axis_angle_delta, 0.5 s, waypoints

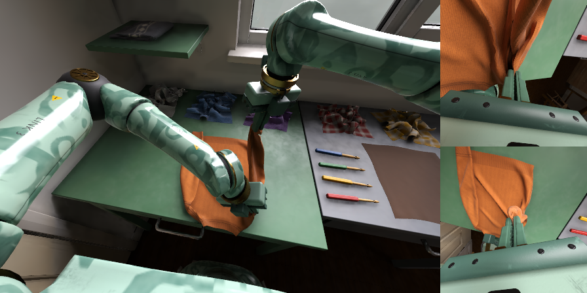R 495 -49 970, 0 10 -99, 42 -90 -9, 3. L 324 -65 817, -1 -46 -89, -7 -89 46, 2. Base. Head 8 52. Camera 183 10 1267, 61 8 -79, 14 -99 0

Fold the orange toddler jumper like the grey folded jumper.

right position: 0.0 6.4 -0.5; rotation: 0.67 0.07 -0.74 6.8; gripper: 0.6
left position: 0.1 2.0 0.1; rotation: -0.60 0.37 0.71 12.0; gripper: 0.0
base: 0.0 0.0 0.0
head: 0.0 -0.1
